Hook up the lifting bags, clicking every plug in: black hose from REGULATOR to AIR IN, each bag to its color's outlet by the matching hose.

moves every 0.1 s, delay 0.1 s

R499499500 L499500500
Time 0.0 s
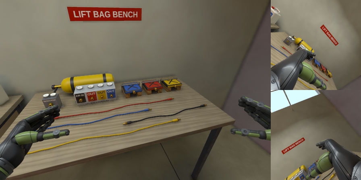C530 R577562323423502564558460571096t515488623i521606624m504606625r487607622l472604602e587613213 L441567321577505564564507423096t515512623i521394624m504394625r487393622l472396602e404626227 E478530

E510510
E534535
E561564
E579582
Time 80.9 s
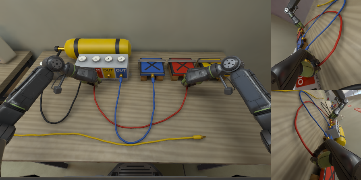C553 R571632362500593537400501499001t520538624i519554626m509555626r490540558l479540552e608597278 L441633362500593536400500501002t518459625i526443627m507442624r490458557l478459551e391595282 E500553

R500500496t498523490i501487494m496489493r500500502l500500501 L500500496t500479490i495515494m499507497r500500501l500500501
R500500498t496502498i502502499m497504499r500499504l501497503 L500499498t498500497i498497499m500496499r500501504l500501503
R500499499t495487500i502514499m499514500r500499508l500499504 Lt498515500i499493498m500489501r500501506l500501505
R499497498t494484501i502515500m500515500l500499504 L499498499t498518500i500485499m500487501r500501505l500501504
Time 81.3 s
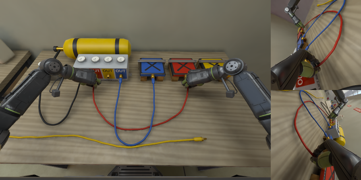C553 R571632358500593538400500500003t521538624i521556626m507556625r490541559l479540553e610596272 L440633358500593537400500500003t517460624i524443627m506441624r490458558l478459552e388595276 E500553

R499494498t495484501i502514500m500512500 L500494499t498516501i500486499m500491502
R500489499t498494500i502505500m499504500r500500502l500500502 L500488499501500500500t499506501i500492500m500497501r500500502l500500502
R501475501502500500500t500499500l500500502 L500475501503500500500t500501500i500499500r500500502
R501463502504500500500i500499500 L500463503505500500500r500500502l501500502
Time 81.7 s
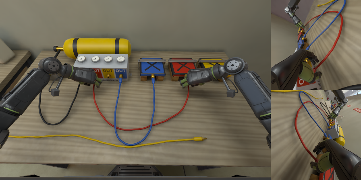C553 R571630358500593538400500500034t514522624i524571626m506571625r490540565l478539557e611596272 L440631358500593537400500500034t515478624i524429625m506429626r490459563l478460557e388594276 E500553

R501457502506500500500l500500502 L501458503505500500500r500500502
R501460502506500500500 L501460503505500500500
R501475501l501500501 L500474502504500500500r500501501l500501501
R500491499501500500500
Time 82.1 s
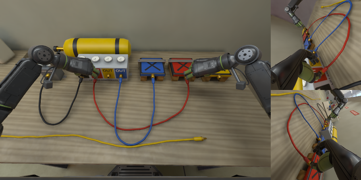C553 R571613360500589545400500500033t515523625i524571626m506571626r490540566l478539559e613591273 L441614360500590544400500500032t515477624i524430625m506429626r490459565l479460559e386589278 E500553

R499498499
hold
Ll501500500
hold
R500499499
hold
